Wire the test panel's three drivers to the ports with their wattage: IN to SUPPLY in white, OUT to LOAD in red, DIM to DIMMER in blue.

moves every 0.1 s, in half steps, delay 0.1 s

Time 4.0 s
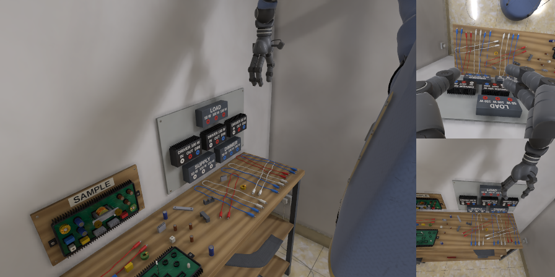C524 R557549524501600499437500423077t500442677i515542673m485542673e661433494

Rt500510497i500489490m500489490
Rt500512490i500497495m500497495
R502496496t500512486i500498499m500498499
R503496497t500512485i500498499m500498499
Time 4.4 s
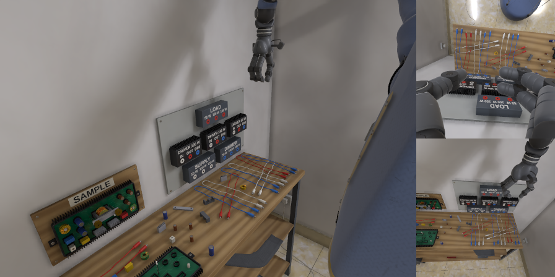C524 R557549524501600499437500423050t500459668i515532660m485532660e661433494

R504496499500502500500t500510491i500499500m500499500
R508496500500504503500t500506501i500495498m500495498
R510494502t500494505i500499500m500499500
R514494503500504503500t500499499
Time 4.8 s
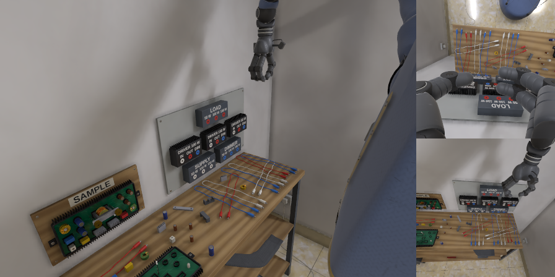C524 R559548525500600499435499424039t500467662i515529659m485529659e663434494

R514494503t500501496
R517494503499504501500t500504496
R518494505500506503500t500503498
R521496508500508503500
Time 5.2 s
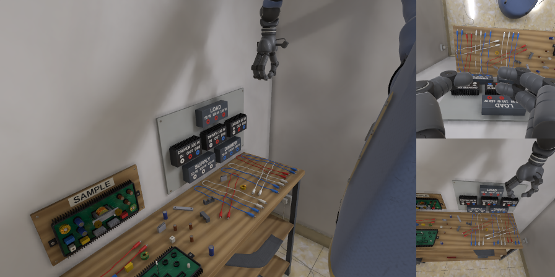C524 R562548527498600499432497426039t500467659i515529660m485529660e669436494

R525496507498508504500
R525496507498508504500t500501500e533516500
R527496508498508504500e533516500
R528496507498508504500e537520501
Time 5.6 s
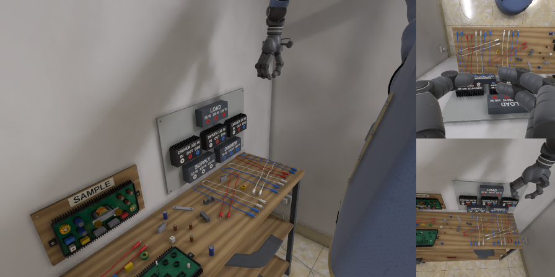C524 R567547529495600498429495430038t500469659i515529660m485529660e674438494

R528498507498510504500e539524504
R531500507497510506500e541528503
R532500508497510506500
R532502508497510506500
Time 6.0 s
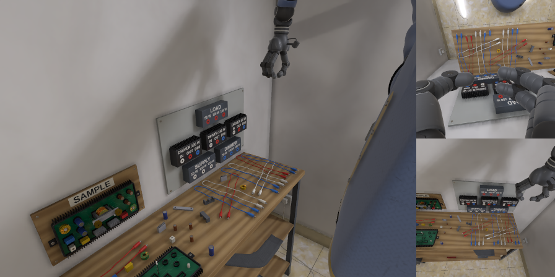C524 R573548531490599496424490435038t500469659i515529660m485529660e683443494

R531504507497510506500
R530508505495510507500
R528508504494510505500
R530510503494510505500
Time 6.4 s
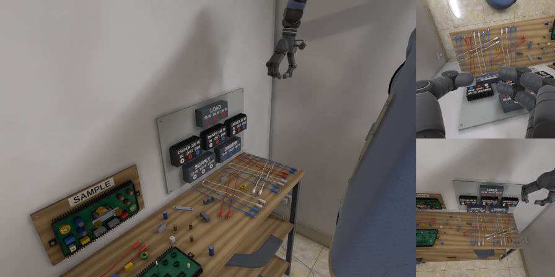C524 R580549534485599494420484442038t500469659i515529660m485529660e694451494

R528514501495510507500e544544503
R527516500495510507500
R523516498493510507500
R521518497491510508500
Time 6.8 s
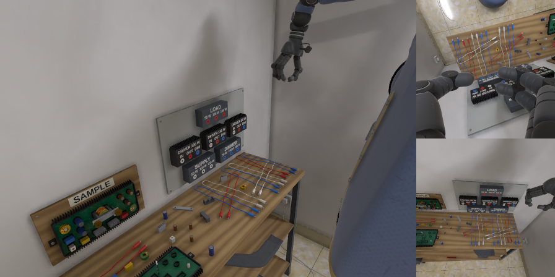C524 R586553535479597491417477449038t500469659i515529660m485529660e703460494

R519522496493508507500
R514524495493508507500
R509524492491508508500
R507526490490508507500
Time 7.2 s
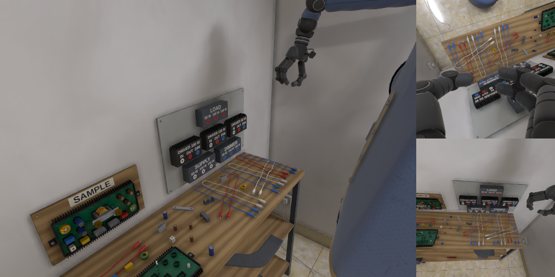C524 R590558534472595486415469457038t500469659i515529660m485529660e711472496

R505530490490506507500
R500532489491506508500e521576514
R498536489493506507500e516578515
R495540491491504505500e512572516
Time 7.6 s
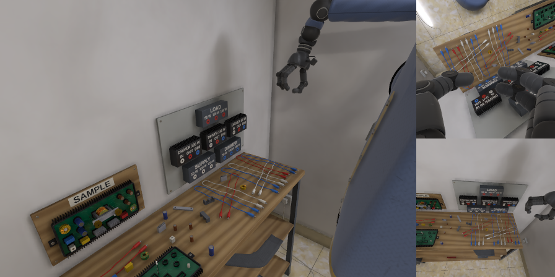C524 R590567533465592480415460464038t500469659i515529660m485529660e718491498

R492542491491504505500e506570516
R488546492491504505500e504570516
R485552492493502504500e504568516
R483558494494502503500e497564517
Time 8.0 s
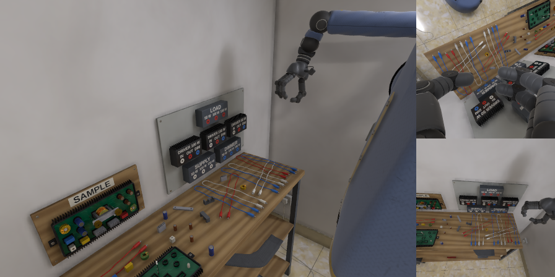C524 R588576532461589476416455469038t500469659i515529660m485529660e719502501

R483562494496502501500e494564517
R480564494496502501500e488560517
R476566492e485554516
R474568489497498500500e482552519
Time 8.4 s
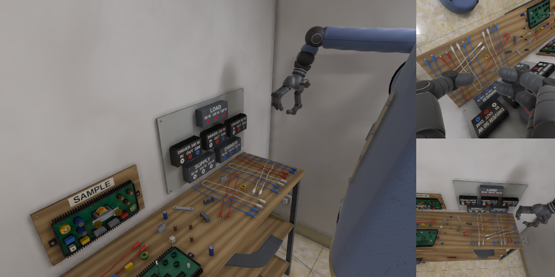C524 R584590531460587473417453472038t500469659i515529660m485529660e717516505

R472566488e475548520
R469568485499498499500e474550519
R464564484499498499500e472548520
R463562480499496499500e468544521
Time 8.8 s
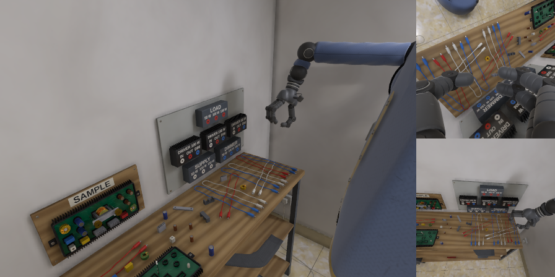C524 R578605529461587470417452471038t500469659i515529660m485529660e712528510

R461558479500496497500e464540523
R460558477500494497500e459536524
R457556474501494499500
R457552474503494497500e455534522
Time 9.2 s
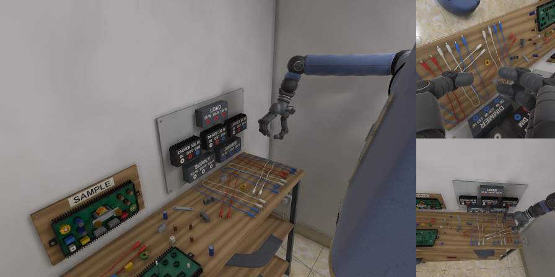C524 R569619525463587467417453469038t500469659i515529660m485529660e703538515

R459550473502492496500e452530522
R457548474503492497500e448528524
R457546474504492496500e451524521
R460542474504492496500e453518519
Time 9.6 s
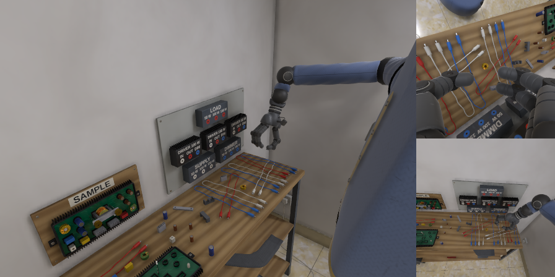C524 R560631520468588467418456463038t500469659i515529660m485529660e693544520

R460538474506492495500e448512521
R463536475506490495500e445510521
R464534476507490496500e447506519
R467532479507490496500e448504518
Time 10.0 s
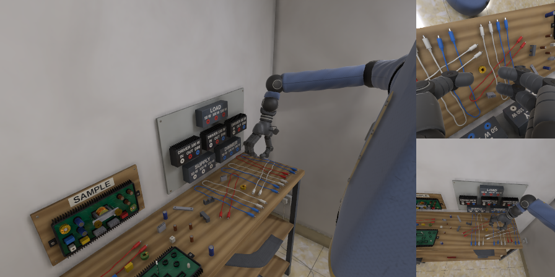C524 R552640515473591467419460456038t500469659i515529660m485529660e681548524

R468530480509492495500e450502516
R470528482509492495500e447500516
R472524485509490495500e448498515
R474522486509490495500e450496514
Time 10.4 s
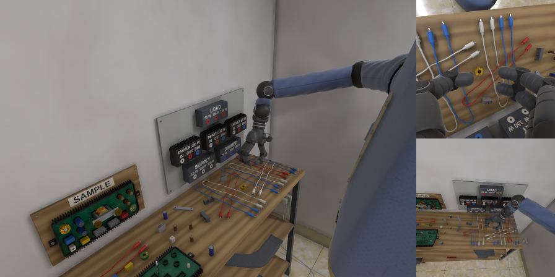C524 R544648512480594471422467447038t500469659i515529660m485529660e667548529

R476520486510492493500e451494512
R479518489510492493500e451488512
R480516494510490496500e453486511
R483514497510490496500e454488510
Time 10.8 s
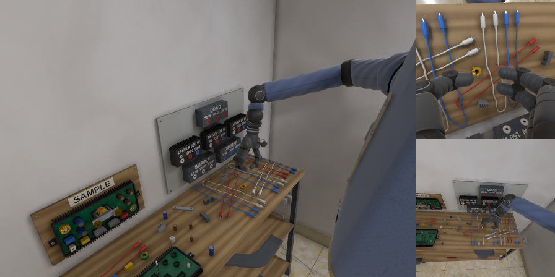C524 R540653510485596476424473441038t500469659i515529660m485529660e658546531

R485512495512492495500e459488508
R487510498512494495500e460488507
R487508501509492495500e457484507
R489506502509492495500e464482506
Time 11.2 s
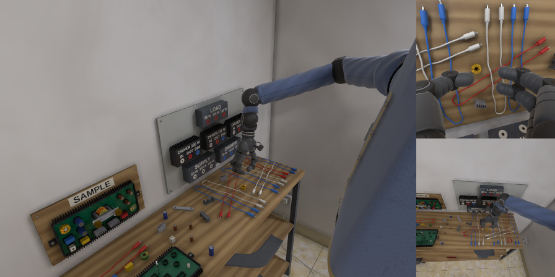C524 R537657511491598482427481434038t500469659i515529660m485529660e647542534

R489506502510494496500e466486504
R491504505510494496500e469482504
R493504504510494496500e469480504
R494502505510494496500e470482503
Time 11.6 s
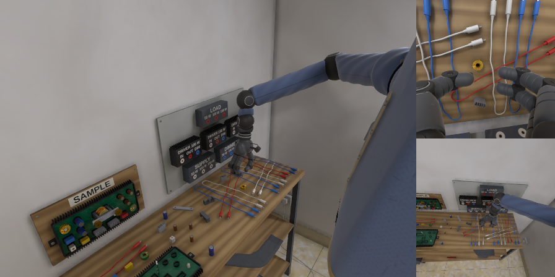C524 R534659512494599489430488430038t500469659i515529660m485529660e640538535

R497500506509496495500e474488502
R497500506507496496500
R497500506507496496500e479490501
R497498506507496496500
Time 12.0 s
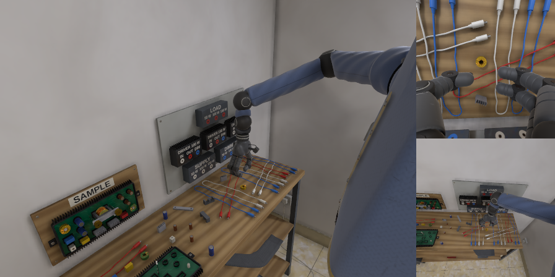C524 R534659514497600494432493427038t500469659i515529660m485529660e636536535

R496498504506496497500e480486502
R498500504506496497500
R497494506e489490500
R498494504504498499500e490488501
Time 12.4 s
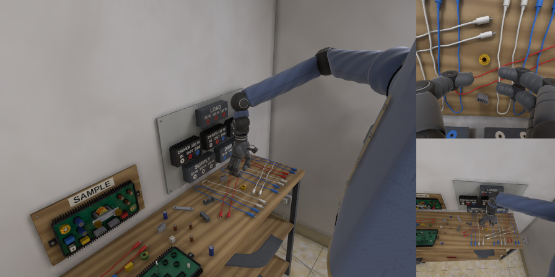C524 R533659516500600498434498425038t500469659i515529660m485529660e631532535

Re492496500
R501500499
R499494501503500500500
hold
